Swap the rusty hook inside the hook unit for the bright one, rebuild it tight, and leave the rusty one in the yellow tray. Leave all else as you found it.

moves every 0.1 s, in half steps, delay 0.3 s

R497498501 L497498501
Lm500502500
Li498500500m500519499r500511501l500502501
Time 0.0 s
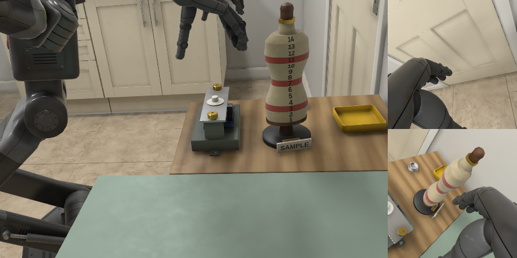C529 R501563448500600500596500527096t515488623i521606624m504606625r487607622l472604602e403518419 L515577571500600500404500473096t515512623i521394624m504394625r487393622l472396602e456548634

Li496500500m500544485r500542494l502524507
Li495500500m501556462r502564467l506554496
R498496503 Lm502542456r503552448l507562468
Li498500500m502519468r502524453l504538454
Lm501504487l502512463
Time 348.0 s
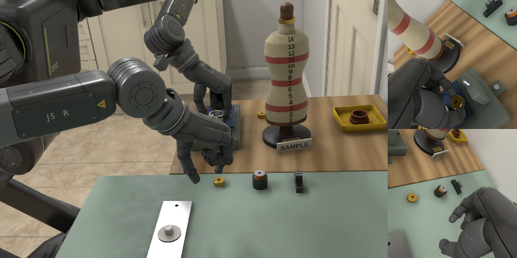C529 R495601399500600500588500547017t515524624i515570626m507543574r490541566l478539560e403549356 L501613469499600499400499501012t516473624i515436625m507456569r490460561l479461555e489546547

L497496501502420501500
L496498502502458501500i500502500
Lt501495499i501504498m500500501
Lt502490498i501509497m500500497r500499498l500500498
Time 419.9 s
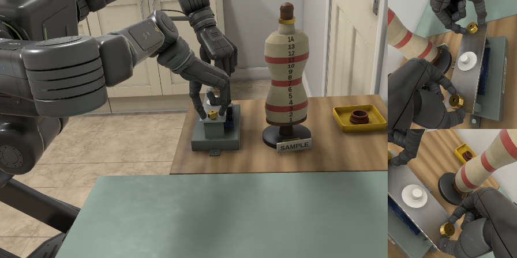C529 R500603459499600499595501531014t515526625i515568625m506544574r490540566l478539560e449545377 L504603499500600500439500579014t515473624i515432626m506457574r490460566l479461560e474541594

R500498500502414501500 L498498499500412500500
R500498500500412500500e513548506 L500498500500410500500
R499496502500406500500e524576515 L500498500500408500500
R497498501500400500500 L498500499502402501500
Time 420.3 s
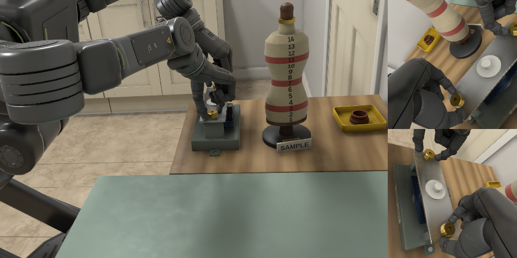C529 R500603459500600499563501577014t515526625i515568625m506544574r490540566l478539560e446545374 L504603499500600499406500533014t515473624i515432626m506457574r490460566l479461560e480541584

R497500501502392501500 L498500499502394501500e527484392
R496498502501388498500 L496500500502388501500e513446384
R496498502501384498500 L497496501502384501500e499422384
R496496502501398498500t500507500 L498496503500398500500t500495500i501507500e495446410
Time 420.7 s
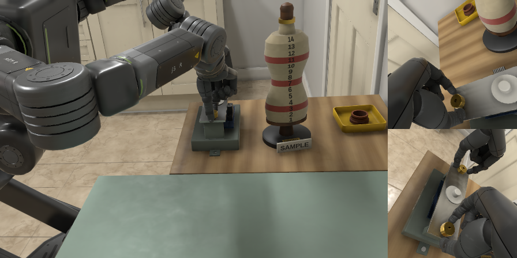C529 R500603459500600499508501600014t515526625i515568625m506544574r490540566l478539560e452556379 L504603499500600499404500473014t515473624i515432626m506457574r490460566l479461560e486540567

R499498502500430500500 L499496502500430500500
R499498502500468500500 L498500503500468500500i501507499
R499498502500498500500t500502499i500499500 L499498502500498500500t500499500
R498498503498530499500t500505498i501495499r500500499l501500499 L497498501500530500500t501493498i501509497m500500499r500500499l500500499
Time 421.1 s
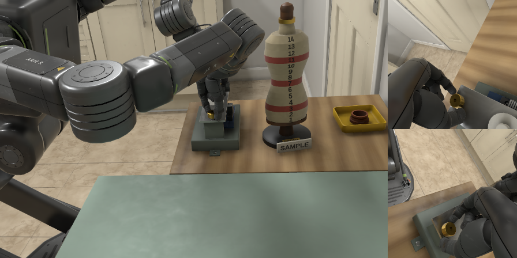C529 R500603459500600500442500582012t515529625i515568625m506544574r490540566l478539560e461558391 L504603498501600500443500418011t515471624i516435626m506457574r490460566l479461560e486530551

R497498501498568499500t501510497i502490498m500500497r500500497l501501498 L497498501500568500500t501487496i501513496m500500497r500500497l501500497
R497498501498598499500t501515495i502486496l501501497 L497498501500598500500t502486496i502516495
R497496501500612500500t502515495m500500497r500500497 L497498501500612500500t501486496m500500497r500500497l501499497e485484585
R499496502500612500500m500500497r500500497l501500498 L497498501500612500500m500500497r500500497l501500497
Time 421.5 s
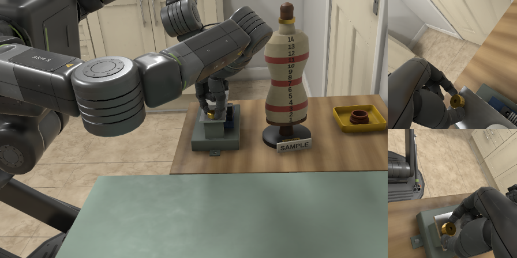C529 R500603459500600500446500584008t515532624i515566625m506544574r490540565l479539559e459558388 L504603499500600500440501420008t515470624i516437626m506457573r490460565l478461559e486529553

R499496502500606500500t502512497i501489497m500500497r500500497l500500498e453472454 L497498501500606500500m500500497e476496596
R499496502501600498500m500500497r500500497l500500498 L497498501500600500500m500500497r500500497l500500498
R499496502501596498500m500500497r500500497l500500498 L497498501498596499500e471510593
R499498502501594498500m500500497l500501498 L496498502497594501500t500487496m500500497r500499497l500500498
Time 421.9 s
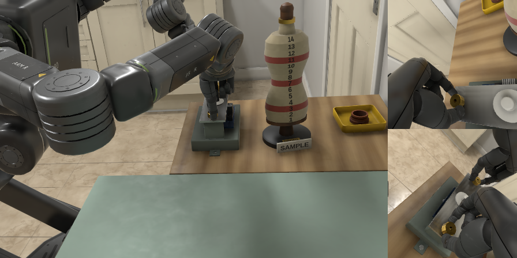C529 R500603459500600499512501599007t515533624i516566625m506544570r490540562l479540556e449556376 L504603499500600501403500477007t516469624i515437626m506456569r490460561l479461555e482528569

R499498502500592500500t501513496i501488497m500500497r500501497l500501498 L496498502499592502500
R500498500500592500500m500500497l500501498 L497498501499590502500m500500497l500499498e468504560
R502496501500590500500t502514495l500501498e528506522 L497498501499588502500e473486540
R502496501501584498500t502515495m500501498r499501499 L496498502499582502500i503517495m500499498r499499499
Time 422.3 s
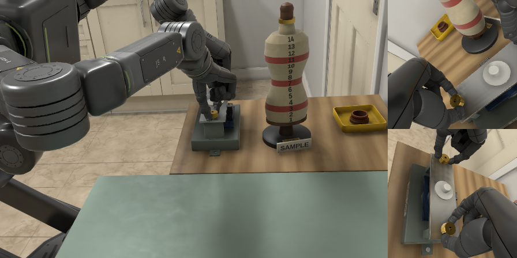C529 R499603459500600499567501574007t515532624i516565625m506544566r490540559l479540553e445551373 L504603499501600500408500538007t515469624i515437626m506456566r491460558l479461553e476530585

R500498500501578498500 L497498501499576502500
R500496500500574500500 L499498502497570501500e500532519
R500496500498574499500t501515495r500502499e548492551 L500498500497572501500r500499499l500499499e509572520
R502496501497578501500 L497498501499576502500e518602513
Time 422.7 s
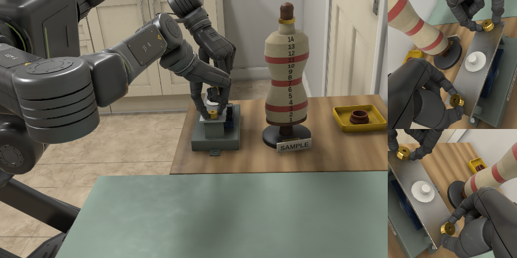C529 R499603459500600500596500527007t516532624i515564625m506545563r490542556l478541551e451552378 L504603499500600500442500582007t514468624i516436626m506456564r490459557l479460552e472528591

R503496499497580501500t501513496i502490497r500501500 L497498501500580500500t502490497i501514495e522610499
R501498498500566500500t500506499i500496499r500499500 L497498501500566500500t501496499i500506498
R499496497500542500500t500501500i500501500 L497498501500544500500t500501500i500499500r500501501l500501501
R499496497500516500500t501500500i500502500r500499500 L497496501500516500500i501499500
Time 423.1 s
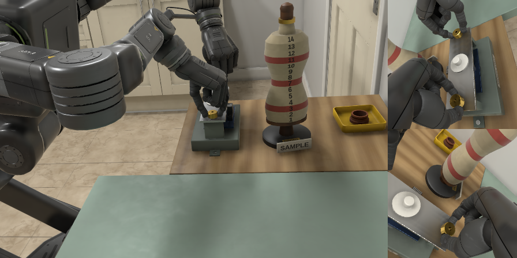C529 R499603460500600500598500479008t516532624i515564625m506545563r490543556l478541551e460551389 L504603499500600500486500599008t514469624i516437626m506455563r490458556l478459551e475544593

R498498499499494502500t501500499i500503500 L497498501500492500500t499502500i501499500
R498500499499466502500t501500499i500503500 L497498501500464500500t499502500i500499500
R498500499499440502500t501500499i500501500 L498498499500440500500t500503500i500497500e485462517
R498498499500424500500i500499500 L498498499500424500500t500502500
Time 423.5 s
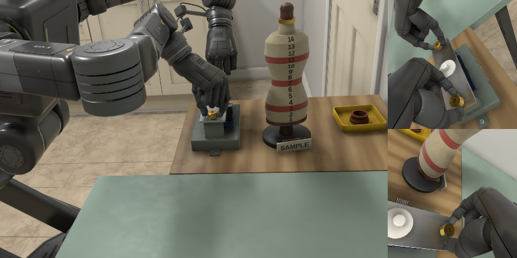C529 R500603460500600500590500456011t515528625i516565625m506545563r490542556l478541551e463551392 L504603499500600499511501599011t514470624i516434626m506455563r490459557l478459552e476548592

R498498499500420500500i500499500e449498438 L498496499500420500500t500501500
R497498498500420500500 L497498498500420500500m500501504r500500503l501500502e496486502
R498498499502418501500 L498498499500418500500t501500500m500500506l501501505
R498498499503414499500t500499500m500500501r500500501l500500501 L498498499500412500500t501501500i499501499m500500506r500501503
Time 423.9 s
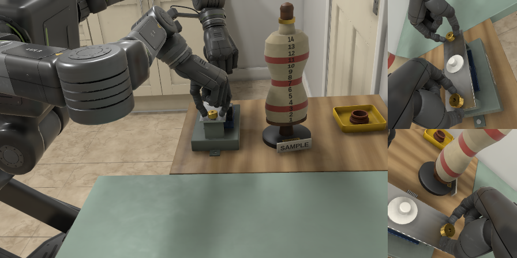C529 R500603460499600499600500493013t516528624i515566625m506545563r490542556l478541551e455552383 L504603499500600499472500596015t514473624i516432626m506455563r490459557l478460552e473541595

R499498502503408499500t499498500m500499505r500499504l500500503e462494467 L500496500500408500500m500500506r500501505
R498498499503406499500i500501500m500499506l500499503 L499496497500406500500m500501505l500500502
R500496500500406500500r500499507l501498505 L498496499501406498500r500499503l500500502
R500498500500408500500l501498504 L498498499501406498500m500500502r500500502
